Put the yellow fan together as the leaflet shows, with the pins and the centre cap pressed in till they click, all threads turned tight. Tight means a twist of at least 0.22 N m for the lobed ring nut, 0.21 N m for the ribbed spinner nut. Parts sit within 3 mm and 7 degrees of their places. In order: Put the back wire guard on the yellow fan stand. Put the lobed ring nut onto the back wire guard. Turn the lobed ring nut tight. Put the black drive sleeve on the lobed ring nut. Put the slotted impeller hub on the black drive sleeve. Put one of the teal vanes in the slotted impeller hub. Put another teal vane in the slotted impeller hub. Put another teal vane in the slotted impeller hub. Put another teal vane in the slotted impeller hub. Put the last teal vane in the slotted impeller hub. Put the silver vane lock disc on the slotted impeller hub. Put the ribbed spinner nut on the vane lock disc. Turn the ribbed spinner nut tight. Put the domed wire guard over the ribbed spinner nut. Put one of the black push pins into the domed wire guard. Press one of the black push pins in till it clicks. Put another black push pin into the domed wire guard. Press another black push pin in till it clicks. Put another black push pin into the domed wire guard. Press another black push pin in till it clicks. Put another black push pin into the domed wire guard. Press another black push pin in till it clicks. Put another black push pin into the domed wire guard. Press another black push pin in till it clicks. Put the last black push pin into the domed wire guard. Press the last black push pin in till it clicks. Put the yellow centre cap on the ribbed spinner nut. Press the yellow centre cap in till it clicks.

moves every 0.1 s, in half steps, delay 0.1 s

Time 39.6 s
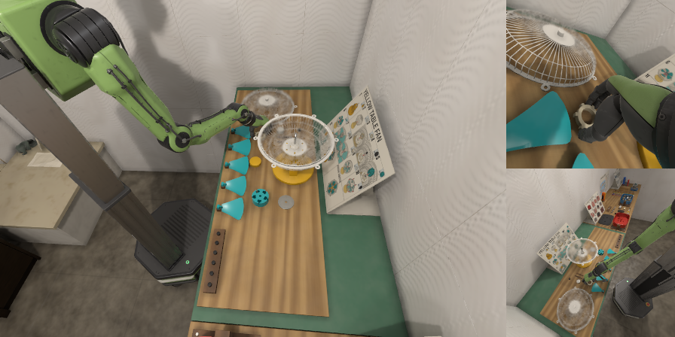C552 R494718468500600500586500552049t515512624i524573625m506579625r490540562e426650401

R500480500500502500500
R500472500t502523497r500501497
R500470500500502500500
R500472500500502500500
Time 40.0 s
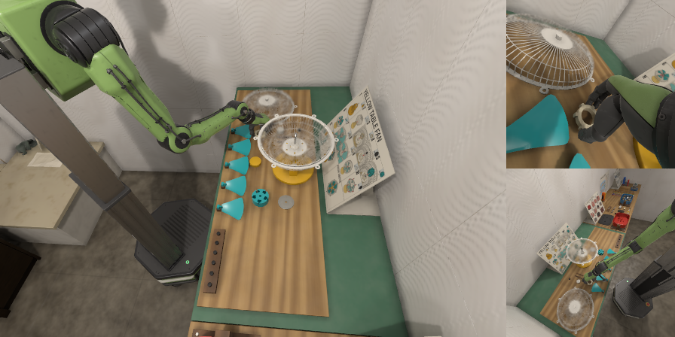C552 R494714468500600500586500551049t515511624i524572625m506578625r490541559e426650400

R500476500500502500500r500501498
R500486500
hold
hold
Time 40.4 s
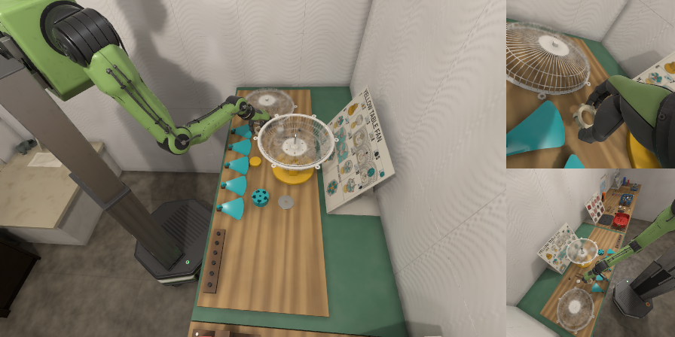C552 R494709468500600500587500550049t515511624i524572625m506578625r490542557e426650399

R504482500499504502500
R512460500501510503500
R520432499503516502500
R524410496503522502500
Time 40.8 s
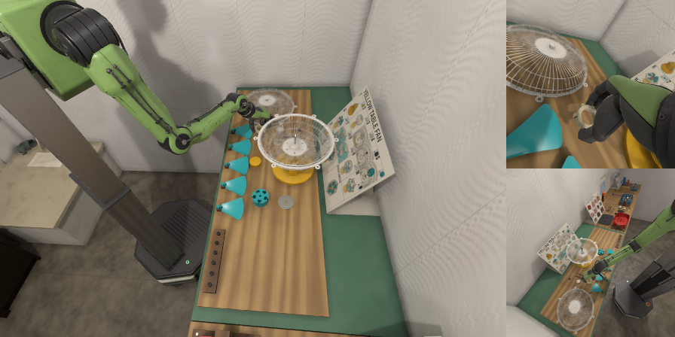C552 R495705468499600500588501547049t515511624i524572625m506578625r490542556e427649399

R526398493503526502500
R526394488503528502500
R528396482504530500500
R531400474503532499500
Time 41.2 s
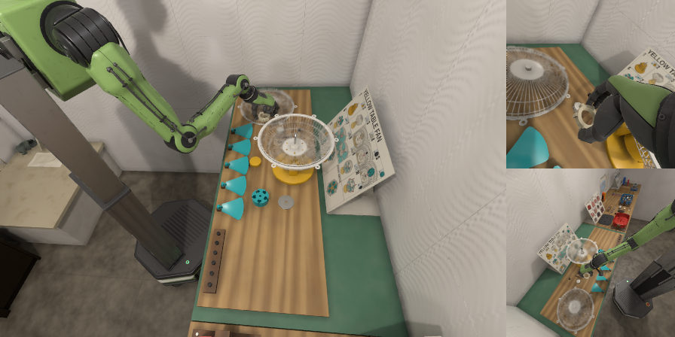C552 R500688467498600503595501532049t515511624i524572625m506578625r490542556e434647398

R532416461500534500500
R534434451497536501500
R536454444496536500500
R536466440493536500500
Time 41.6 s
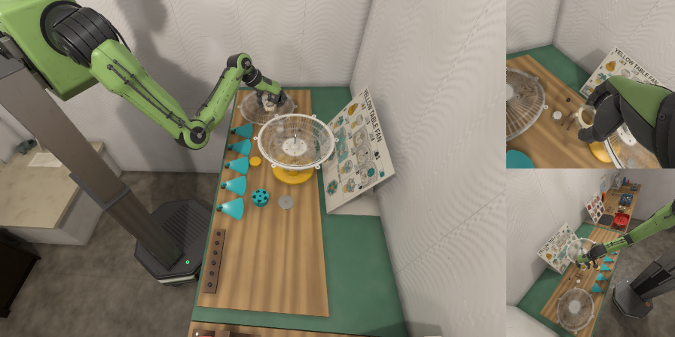C552 R507667459500600504600500505049t515511624i524572625m506578625r490542556e444642396

R534474436493536500500
R533476438493536500500
R531478437494536498500
R531480437494536498500
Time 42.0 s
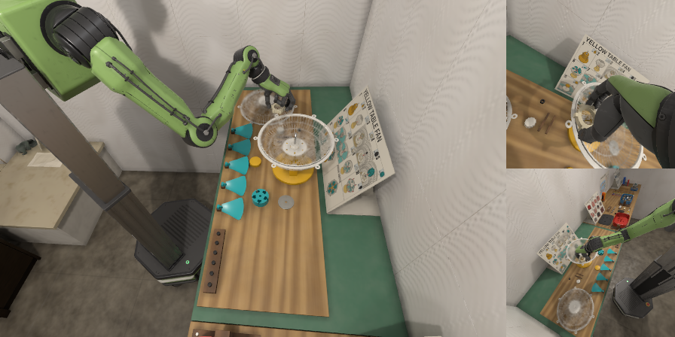C552 R514661446500600500598500478049t515511624i524572625m506578625r490542556e451636392

R528480437494534498500
R528480437495534497500
R527484439495536497500
R525492438495536497500
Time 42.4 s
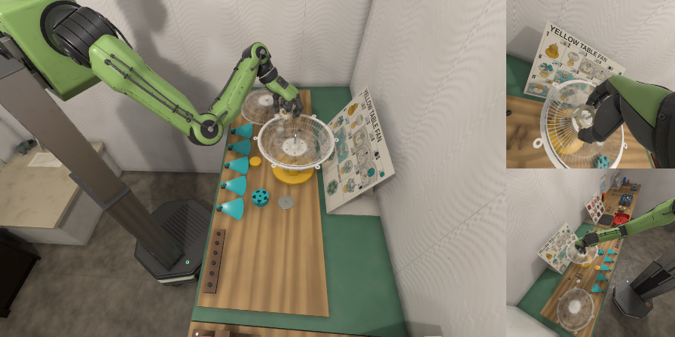C552 R521656433501600496589497454049t515511624i524572625m506578625r490542556e457631388

R524510440496532495500
R523530446498526496500
R513552465
R504564486503500499500
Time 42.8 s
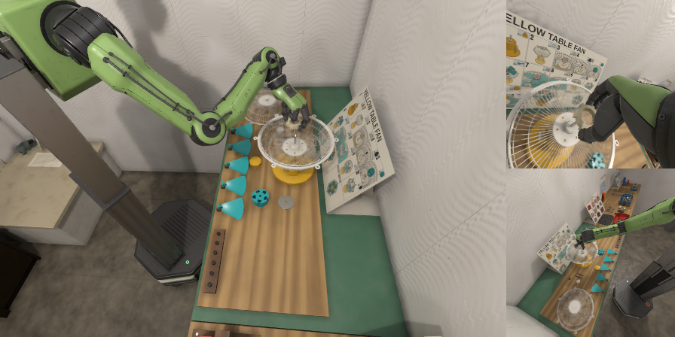C552 R526659421503600493575493434049t515511624i524572625m506578625r490542556e459628385

R499564497504496500500
R498558499504496500500
R500548500504496500500
R500536500502496501500
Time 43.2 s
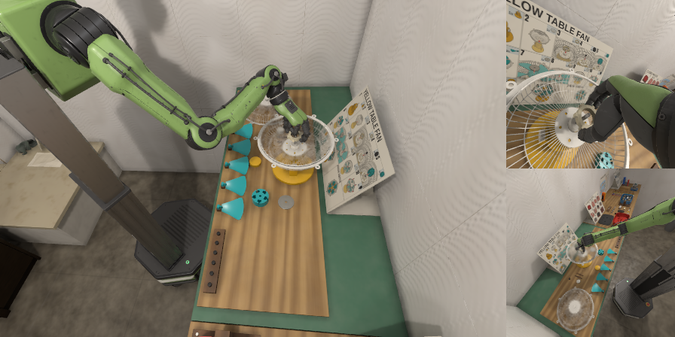C552 R527672419502600495575495434049t515511624i524572625m506578625r490542556e456631383

R500520500
hold
hold
hold
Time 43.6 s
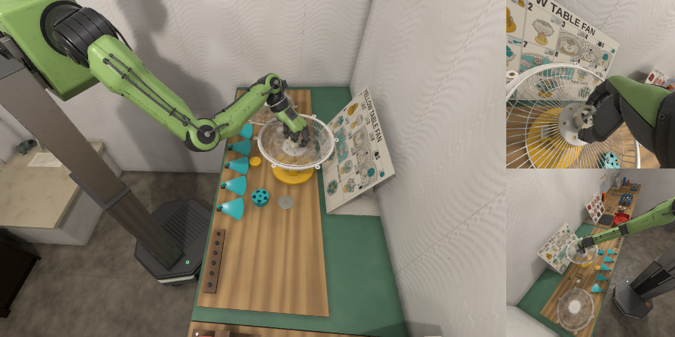C552 R527677418502600496577496436049t515511624i524572625m506578625r490542556e454632383

R501506503501498498500
R502514504503498499500
R501516503
R501514503502498501500
R500512500
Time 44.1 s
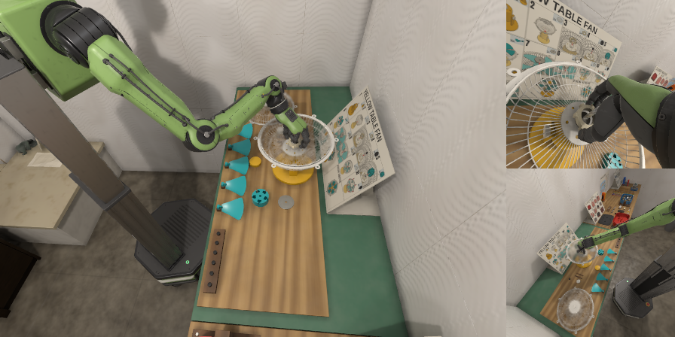C552 R527679419502600498577497436049t515511624i524572625m506578625r490542556e454632384

R500510500
R500508500
R500508500
R500506500500500500500
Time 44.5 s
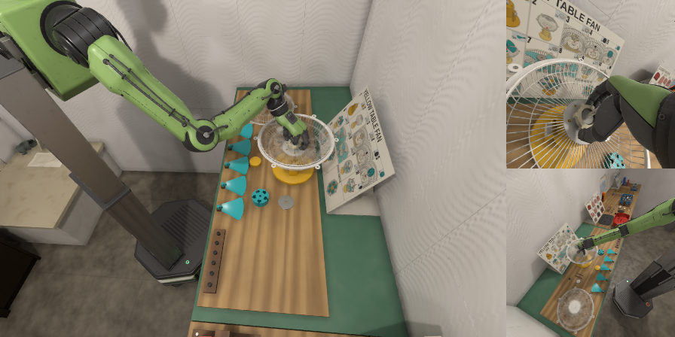C552 R528681419501600498578498437049t515511624i524572625m506578625r490542556e453633384

hold
hold
R498502499507532500500
R498502496512564500500
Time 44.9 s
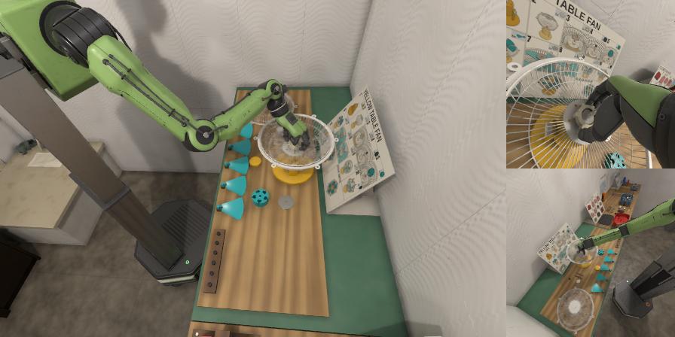C552 R528682419501600499578498437049t515511624i524572625m506578625r490542556e453633384

R498502496511578502500
R498502496508578503500
R497502498504578505500
R497502501501578506500
